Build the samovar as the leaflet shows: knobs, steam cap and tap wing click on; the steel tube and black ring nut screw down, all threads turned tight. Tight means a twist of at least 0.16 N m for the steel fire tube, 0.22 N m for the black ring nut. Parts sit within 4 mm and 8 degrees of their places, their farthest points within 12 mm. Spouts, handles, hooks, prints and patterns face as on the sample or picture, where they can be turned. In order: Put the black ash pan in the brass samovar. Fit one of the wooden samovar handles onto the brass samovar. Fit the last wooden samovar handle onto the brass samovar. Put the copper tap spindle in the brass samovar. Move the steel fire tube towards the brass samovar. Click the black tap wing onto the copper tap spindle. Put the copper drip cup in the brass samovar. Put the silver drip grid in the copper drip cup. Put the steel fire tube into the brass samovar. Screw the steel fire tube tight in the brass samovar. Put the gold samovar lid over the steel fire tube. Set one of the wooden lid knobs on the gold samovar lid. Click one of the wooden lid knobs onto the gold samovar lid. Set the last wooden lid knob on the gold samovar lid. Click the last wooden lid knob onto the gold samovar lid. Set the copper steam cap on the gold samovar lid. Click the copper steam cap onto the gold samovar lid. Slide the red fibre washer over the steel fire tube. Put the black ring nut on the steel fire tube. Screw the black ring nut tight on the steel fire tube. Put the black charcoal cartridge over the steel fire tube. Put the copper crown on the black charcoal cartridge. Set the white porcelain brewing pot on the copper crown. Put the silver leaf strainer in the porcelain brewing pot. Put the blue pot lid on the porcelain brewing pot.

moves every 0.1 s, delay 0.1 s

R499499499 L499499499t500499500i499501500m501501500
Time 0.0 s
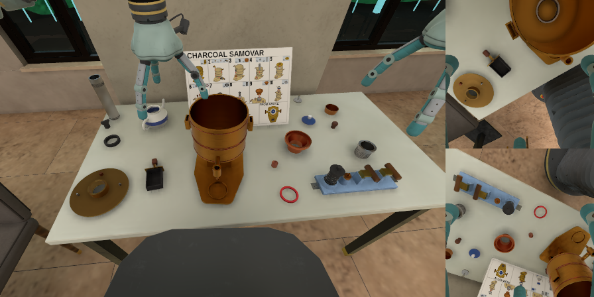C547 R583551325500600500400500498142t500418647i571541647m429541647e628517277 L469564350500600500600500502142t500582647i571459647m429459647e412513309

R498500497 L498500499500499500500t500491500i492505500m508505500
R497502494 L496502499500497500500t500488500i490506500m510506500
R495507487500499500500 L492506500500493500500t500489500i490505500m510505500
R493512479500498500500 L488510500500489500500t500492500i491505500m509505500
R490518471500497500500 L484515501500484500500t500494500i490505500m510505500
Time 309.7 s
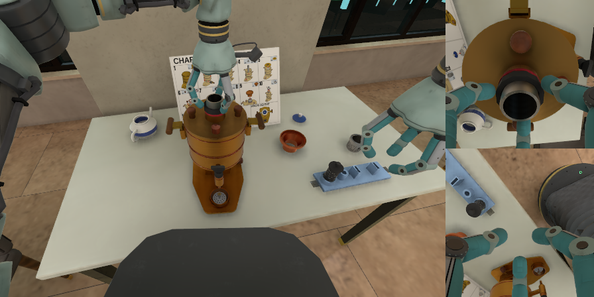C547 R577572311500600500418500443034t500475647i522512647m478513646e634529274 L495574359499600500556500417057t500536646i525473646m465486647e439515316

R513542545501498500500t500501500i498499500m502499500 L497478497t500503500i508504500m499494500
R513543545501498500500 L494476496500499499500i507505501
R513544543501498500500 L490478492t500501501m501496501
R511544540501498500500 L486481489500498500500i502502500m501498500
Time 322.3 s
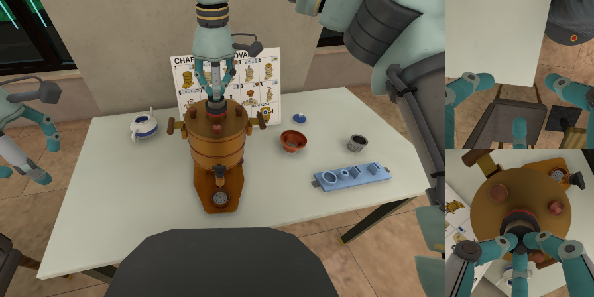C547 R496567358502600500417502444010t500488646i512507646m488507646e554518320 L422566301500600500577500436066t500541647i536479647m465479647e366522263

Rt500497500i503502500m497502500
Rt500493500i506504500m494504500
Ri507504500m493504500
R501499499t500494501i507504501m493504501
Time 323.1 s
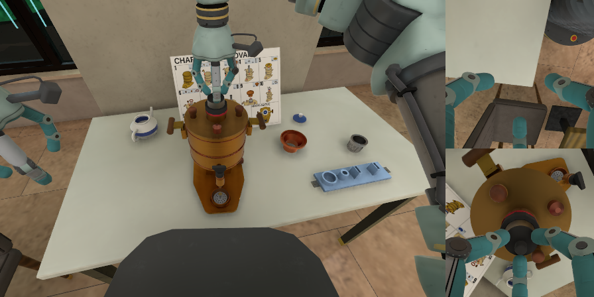C547 R496567359502600500417502444030t500478647i521512646m480512646e554518320 L422566301500600500577500436066t500541647i536479647m465479647e366522263

R503488500i497499500m499500501
R505482501i497498500m503498500
R512480504t500489500i507504500m494503500
R519483507t500480500i515509500m487508500
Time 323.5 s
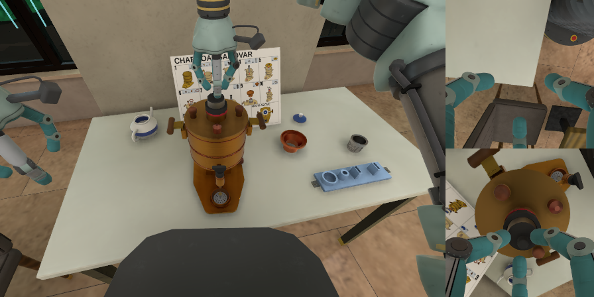C547 R497563359502600500417502444029t500479647i520511647m479512647e554516319 L422566301500600500577500436066t500541647i536479647m465479647e366522263

R529492512t500474500i522513500m479512500
R537503516t500474500i524514500m477514500
R543514520t500476500i523513500m477513500
R546522521
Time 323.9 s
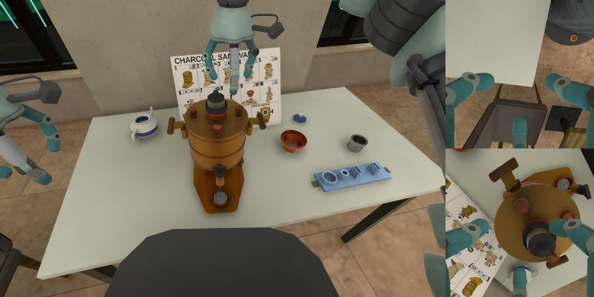C547 R507562364502600500417502444086t500448647i544525647m456525647e558514318 L422566301500600500577500436066t500541647i536479647m465479647e366522263

R547530520
R549535518m497502499
R548540516
R548543514
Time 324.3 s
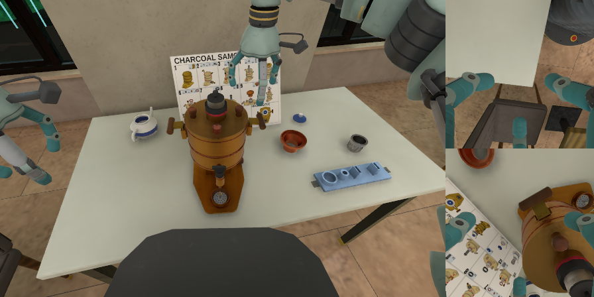C547 R524573372502600500417501444111t500437647i555532647m445532647e570520320 L422566301500600500577500436066t500541647i536479647m465479647e366522263

R546546512500499501500
R546547510500498501500
R545547508500496501500
R546547507500496501500
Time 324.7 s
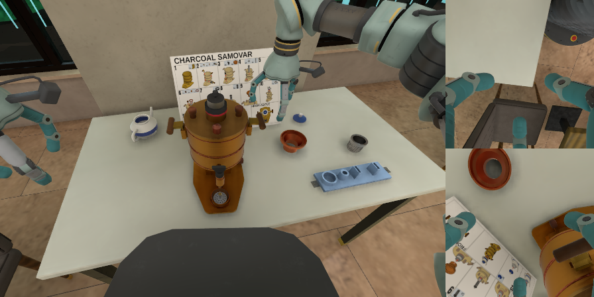C547 R541590377501600500418500443111t500437647i555532647m444532646e582531320 L422566301500600500577500436066t500541647i536479647m465479647e365522262

R546546507500497501500
R547546507500498501500
R543542506
R536538505
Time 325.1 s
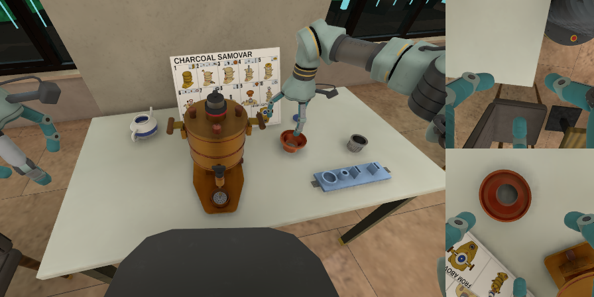C547 R557607380499600499421499439111t500437647i555532647m444532646e591541319 L422566301500600500577500436066t500541647i536479647m465479647e365522262

R525528503
R514519501
R506510500
hold
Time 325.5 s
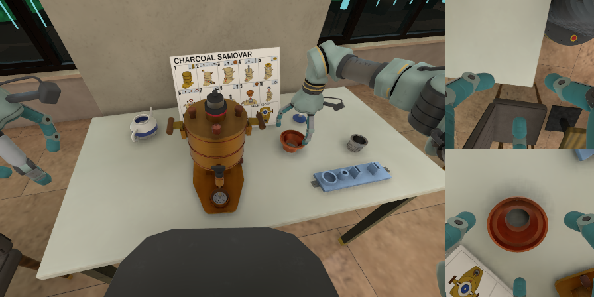C547 R566618381499600499421499439111t500437647i555532647m444532646e595549317 L421566301500600500577500436066t500541647i536479647m465479647e365522262

hold
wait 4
R499498499
hold
hold
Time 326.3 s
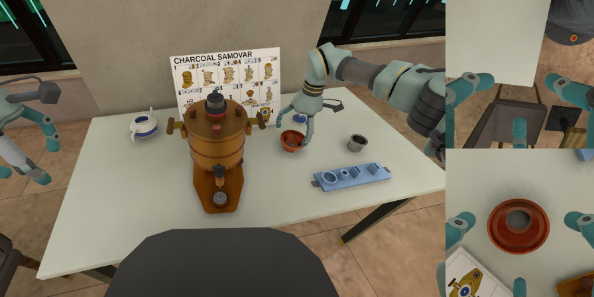C547 R566619381499600500421499439111t500437647i555532647m444532646e595550318 L422566301500600500577500436066t500541647i536479647m465479647e365522262

hold
R500503499
R500508499
R500517500501499499500
R501523500
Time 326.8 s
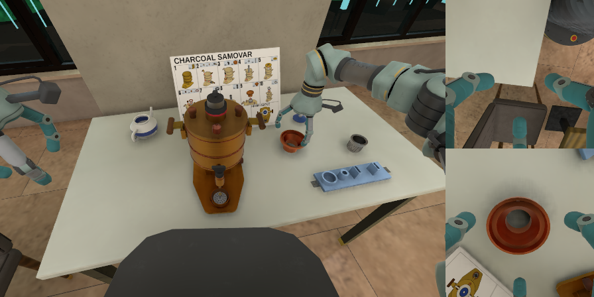C547 R566620382499600500421499439111t500437647i555532647m444532646e595550318 L422566301500600500577500436066t500541647i536479647m465479647e365522263

R501525500
R501522499t500506499i498499499m504498500
R500515499t500507499i497498499m505497500
R500510499t500505500i497498500
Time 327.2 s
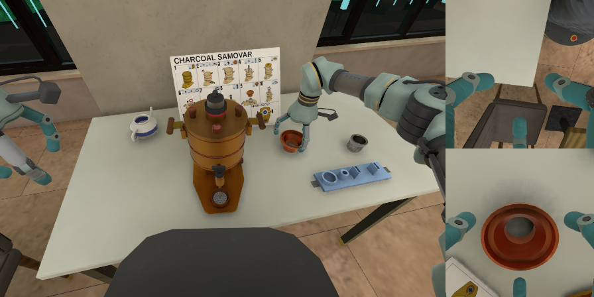C547 R566628382500600500421500438110t500438647i555532647m445532646e594555318 L422566301500600500577500436066t500541647i536479647m465479647e365522262

Ri496497500m505497500
Ri495497500m505497500
Rm505497500
Rt500502500i495498500m505497500
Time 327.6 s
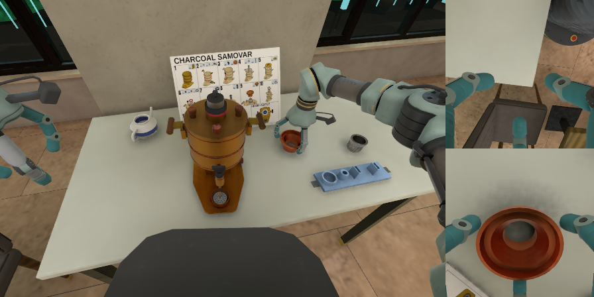C547 R566631382500600500421500438098t500443647i550529647m451528646e593557318 L422566301500600500577500436066t500541647i536479647m465479647e365522262

Rt500503500i495498500m505497500
Rt500503500i499500500m500500501
Rt500499500i499499500m501500500
Rt500504500i492495500m509495500
Rt500510499i485491499m516491498
Rt500515499i480489498m519489497
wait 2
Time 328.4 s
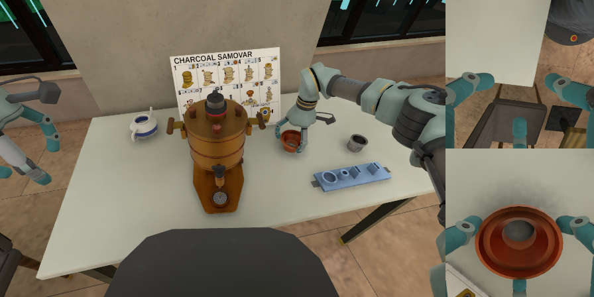C547 R566631382500600500421501438090t500445647i546526647m455525647e593557318 L422566301500600500577500436066t500541647i536479647m465479647e365522262

Ri482490498
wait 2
R500496498
R500492498
R499482498
R497471497
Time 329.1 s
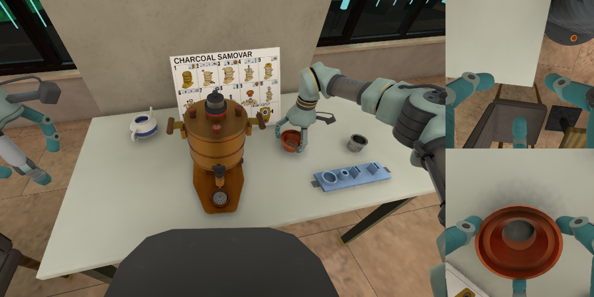C547 R565631382500600500421500438090t500445647i546526647m455525646e594557318 L422566301500600500577500436066t500541647i536479647m465479647e365522262

R492458495
R487449492
R481444490
R477443488i483489498
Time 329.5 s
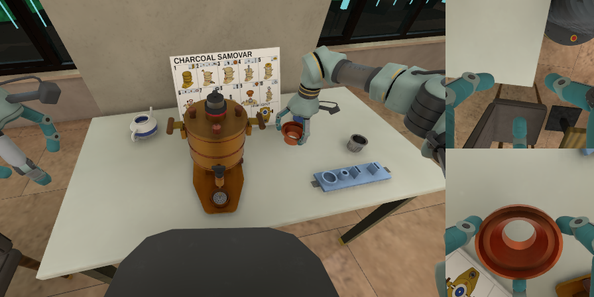C547 R563618381500600501421501438090t500445647i546526647m455525646e595549318 L422566301500600500577500436066t500541647i536479647m465479647e365522262

R473444486
R471445485
R469446484500501500500
R468446484
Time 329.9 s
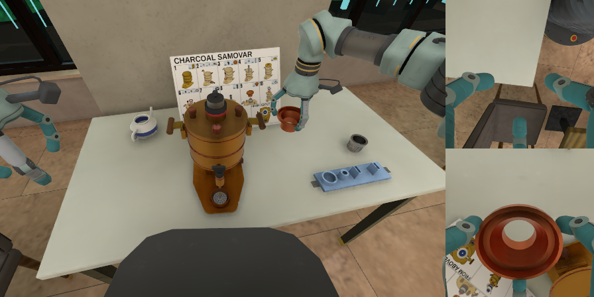C547 R554598376501600501421501438090t500445647i546526647m456525646e593537317 L422566301500600500577500436066t500541647i536479647m465479647e365522262

R467447484500502500500
R466448484500502500500
R465450484500503500500
R463451484
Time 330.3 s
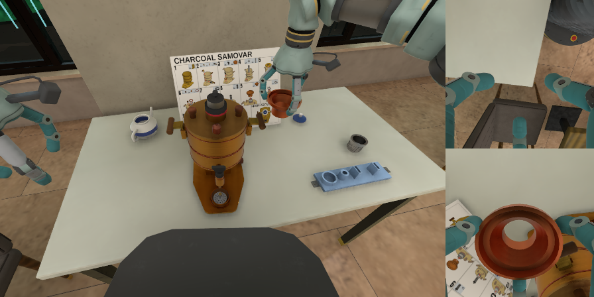C547 R542579371501600501420501440090t500445647i546526647m456525646e587525317 L422566301500600500577500436066t500541647i536479647m465479647e365522262

R461453485499502500500
R459455485500502500500
R456459485
R455463485500501501500
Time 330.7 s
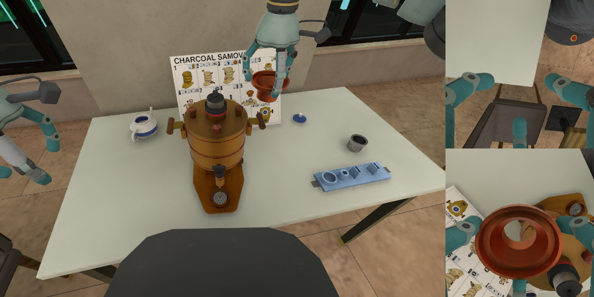C547 R527562366501600500418501443090t500445647i546526647m456525646e576514316 L422566301500600500577500436066t500541647i536479647m465479647e365522262

R454469486
R455474488
R457483489
R460492490
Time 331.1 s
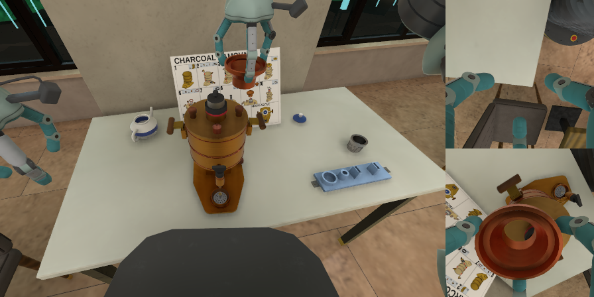C547 R510550361500600500418500443090t500445647i546526647m456525646e562507315 L422566301500600500577500436066t500541647i536479647m465479647e366522263

R468502492
R476507494
R487509496
R494508497
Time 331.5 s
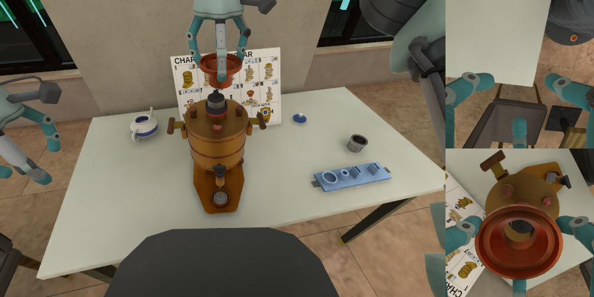C547 R498550359501600500418501443090t500445647i546526647m456525646e551507315 L422566301500600500577500436066t500541647i536479647m465479647e366522263

hold
hold
hold
Ri483488497m517490498
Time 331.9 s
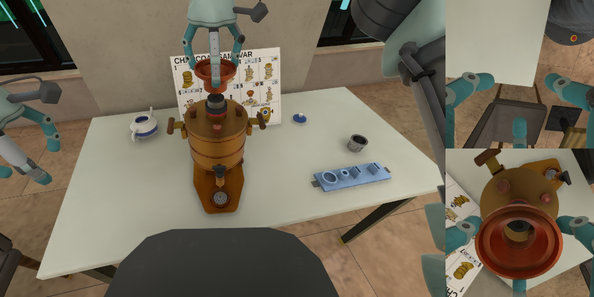C547 R496552358500600500418500443090t500445647i546526647m456525646e550508315 L422566301500600500577500436066t500541647i536479647m465479647e366522263

hold
R502499498
R503499498
hold
hold
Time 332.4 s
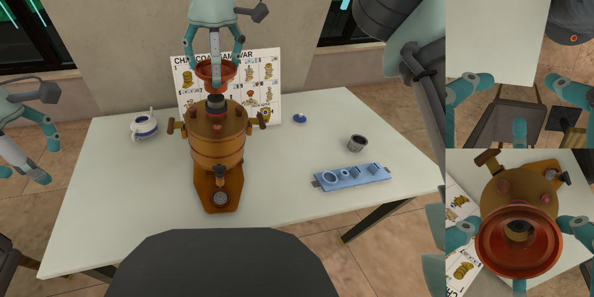C547 R496553358500600500418500443090t500445647i547526647m456525647e551508315 L422566301500600500577500436066t500541647i536479647m465479647e366522263

hold
R501501499
R500504499
R500510499
R500513499
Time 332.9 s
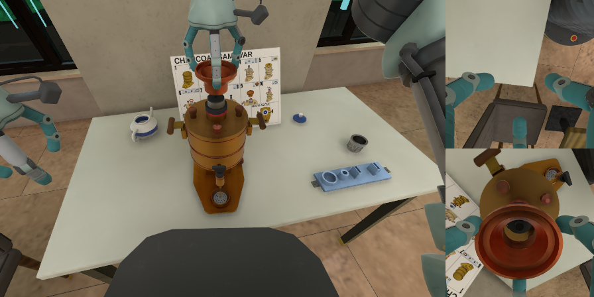C547 R496553358500600500418500443090t500445647i547526647m456525647e551509316 L422566301500600500577500436066t500541647i536479647m465479647e366522263

R500515500501500500500
R500513499e500513507
R500511499
R501510498
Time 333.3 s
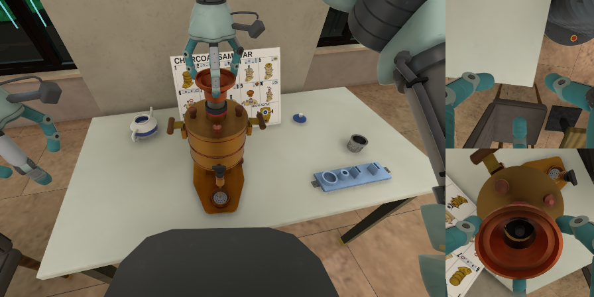C547 R495559358500600501418501443090t500445647i547526647m456525647e552512317 L422566301500600500577500436066t500541647i536479647m465479647e366522263

R502509499
R502509499
R501507498
R501504498
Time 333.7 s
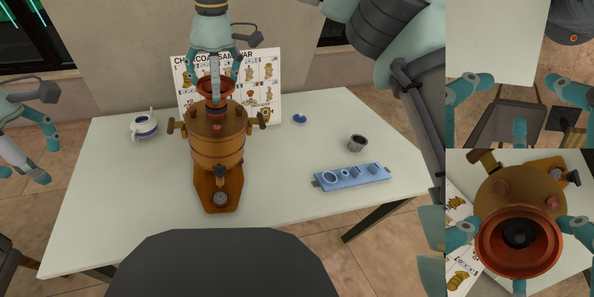C547 R495563358500600501418501443090t500445647i547526646m456525647e553515319 L422566301500600500577500436066t500541647i536479647m465479647e366522263

R501501498
hold
hold
R501500499t500507500i491494500m508495500 L496499501500498500500
R501499499t500499500i500500501m500500501 L489500503500495500500t500504500i503498500m497498500
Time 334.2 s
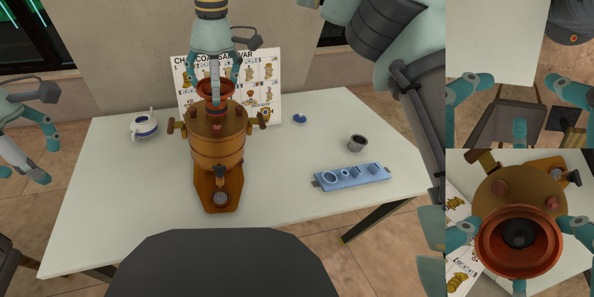C547 R495564358500600501418501443090t500445647i547526646m456525647e554516319 L422566301500600500577500436066t500541647i536479647m465479647e366522263

R501497499t500498500i501501500m499501500 L477505506501490500500t500513500i511494500m489494500
R501495499t500497500i502501500m498501500 L466511509501486500500t500520500i517490500m482490500
R501491499t500497500i503501500m497502500 L455519513500482500500t500523500i520489500m480488500
R501487498t500494500i506504500m492505500 L450525515500481500500
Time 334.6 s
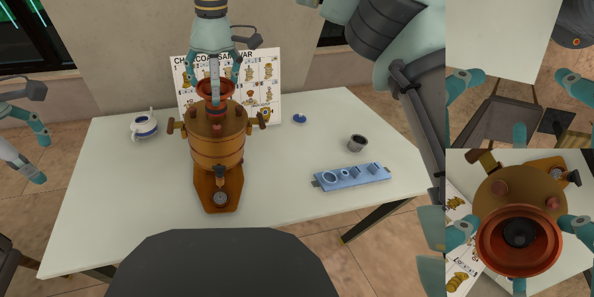C547 R495563358500600501418501443095t500442647i549527647m454526647e553516319 L412569304500600500585500447096t500557647i548472647m452472647e363526259

R502486498t500496500 L456525513500482500500
R502488498t500498500i503503500 L465521510500486501500
R503489498 L472518508500488501500
R504490498 L474517508501489501500
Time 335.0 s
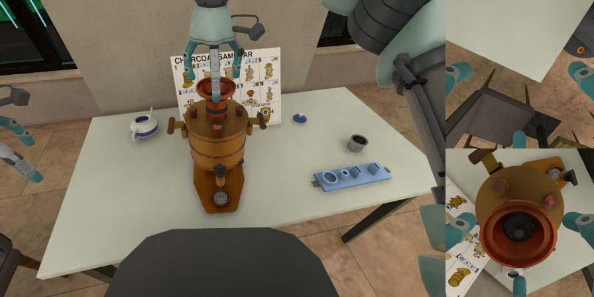C547 R496560358500600501418501443108t500438647i554530647m447531647e553513318 L398577309501600500593499464119t500568647i558467647m442466647e359535253

R505490497 L474517508501489501500
R505491496 L474517507501489501500
R506492496 L474517507500489500500
R507492496 L473518508500489500500
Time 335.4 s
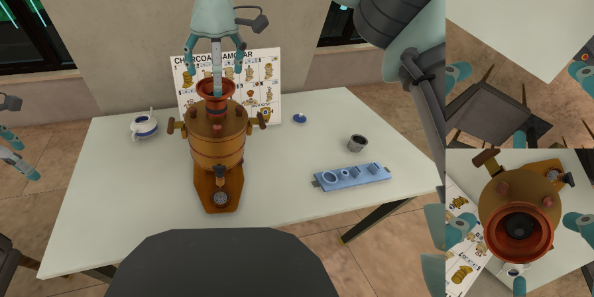C547 R497556358500600501418501443108t500438647i554531647m446531647e553511317 L387584312500600500598500479120t500568647i559466647m442466647e358540250

R511492494 L469521509500487500500
R515491491 L466523510500486501500
R519492488 L471520508500488501500
R523492486 L480513506501491501500
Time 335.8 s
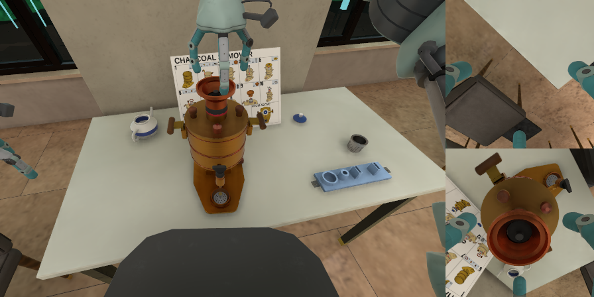C547 R501553356500600501418501443108t500438647i554531647m446531647e557509316 L375593316500600499600500495120t500568647i559466647m442466647e357543249

R529494483 L491505502
R534495479 L497500500
R541497475
R546499472
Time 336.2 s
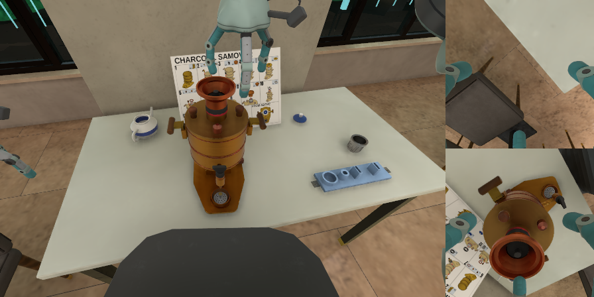C547 R509552351500600501418501443108t500438647i554531647m446531647e569507314 L371596317500600500600500501120t500568647i559466647m442466647e357545248

R550503469
R552506466499500500500
R553510465
R553513464
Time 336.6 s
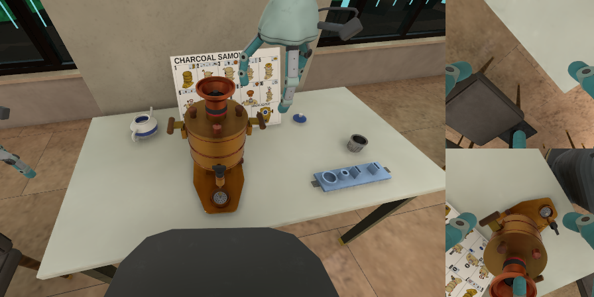C547 R529553339500600501418501443108t500438647i554531647m446531647e588509309 L371595317500600500600500501120t500568647i559466647m442466647e357545248

R551516463
R550517463
R550517462
R550516462
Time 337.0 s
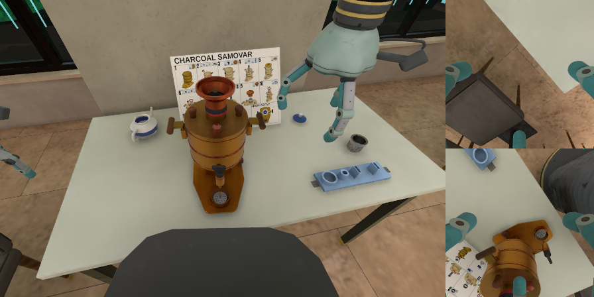C547 R547559326500600501418501443108t500438647i554531647m446531647e608514300 L371595317500600500600500501120t500568647i559466647m442466647e357545248

R551513462
R551510463499500500500
R547507466
R541506471
